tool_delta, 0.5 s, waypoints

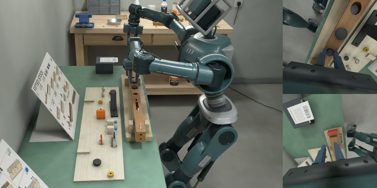R -41 651 1864, -10 99 -8, 99 11 8, 26. L -16 756 1595, 1 100 0, -94 1 -34, 24. Base. Camera 1733, 1 47 88, 100 -3 0

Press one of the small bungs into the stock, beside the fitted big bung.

R500500500 L500500498500500500510 B500500500
